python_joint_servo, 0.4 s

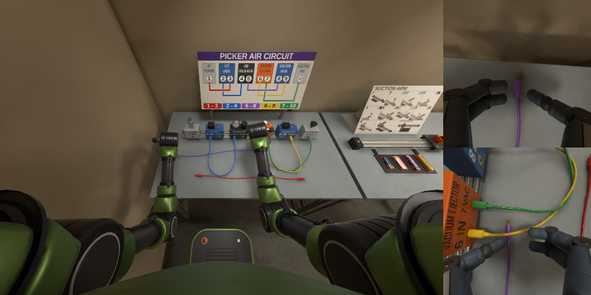R joints -8 13 102 -17 -77 167, 597 -233 69, 1 -40 -92, -98 -18 7, 32, tips 0 -25 129, 12 24 130, -12 24 131. L joints 1 8 105 -17 -75 168, 556 318 39, -7 39 -92, 100 -1 -7, 27, tips 0 23 129, 12 -21 131, -12 -22 130. Torso joints 629. Base. Head 0 56. Camera 106 0 773, 56 0 -83, 0 -100 0
right.servo_j([-0.145, 0.234, 1.788, -0.292, -1.352, 2.910])
right.gripper.move(0.032)
right.move_thumb(0.000, -0.025, 0.129)
right.move_index(0.012, 0.024, 0.130)
right.move_middle(-0.012, 0.024, 0.131)
left.servo_j([0.026, 0.132, 1.832, -0.294, -1.301, 2.930])
left.gripper.move(0.027)
left.move_thumb(0.000, 0.023, 0.129)
left.move_index(0.012, -0.021, 0.131)
left.move_middle(-0.012, -0.022, 0.130)
torso.move(0.629)
base.move(0.000, 0.000, 0.000)
head.move(0.000, 0.971)

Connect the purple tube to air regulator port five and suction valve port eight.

right.move_index(0.012, 0.024, 0.131)
left.servo_j([0.024, 0.105, 1.754, -0.305, -1.199, 2.964])
left.move_thumb(0.000, 0.023, 0.130)
left.move_middle(-0.012, -0.021, 0.130)
